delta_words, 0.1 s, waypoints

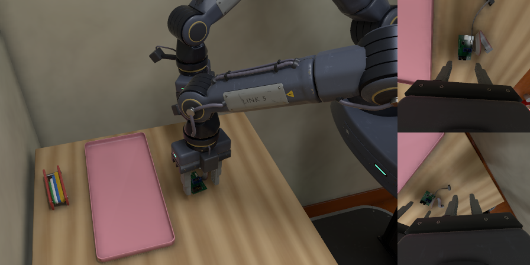R -6 588 766, 7 100 -2, 31 -1 95, 28. L 3 639 589, 0 100 0, 90 0 43, 56. Camera 675, 0 65 76, 100 0 0

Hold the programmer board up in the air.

R away 1 L right 1 down 3 away 1 tipaway 0
